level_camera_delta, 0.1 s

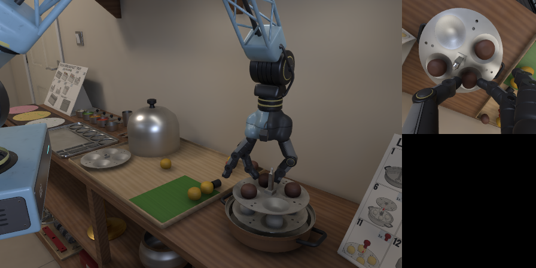R 167 379 748, 0 100 -1, -93 1 37, 33, tips 0 -28 176, 30 100 174, 0 27 177, -30 101 173. Camera 1328, 0 34 94, 100 1 0

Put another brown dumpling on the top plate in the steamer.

R500496500500500500505t500496500i500503499m500503500r500502499
